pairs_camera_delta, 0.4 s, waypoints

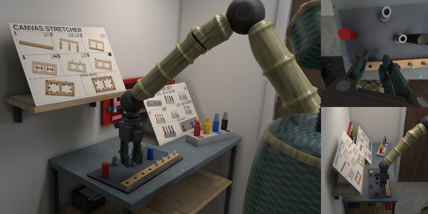R -115 203 1134, -4 97 25, 82 -11 57, 36. Base. Camera 1368, 5 -97 -25

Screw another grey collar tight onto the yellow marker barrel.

position x=+0 y=-11 z=+16 rotation rx=+0.7 ry=-20.4 rz=-5.1 | base forward=+0 left=+0 turn_left=+0.0
